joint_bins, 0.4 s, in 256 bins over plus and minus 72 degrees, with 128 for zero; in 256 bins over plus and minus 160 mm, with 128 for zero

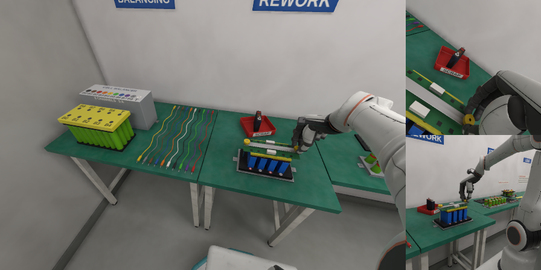R joints 20 -10 117 6 45 -41, 553 -111 152, 0 -1 -100, 100 -1 0, 17, tips 21 46 177, 34 84 178, 8 83 178, -14 61 80, -31 59 72. Torso joints 353. Base. Camera 22 175 626, 72 16 -67, 22 -98 0

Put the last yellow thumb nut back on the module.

128 128 128 128 128 128 42 126 117 130 129 135 130 128 132 129 128 128 128 128 128 128 128 128 128 128
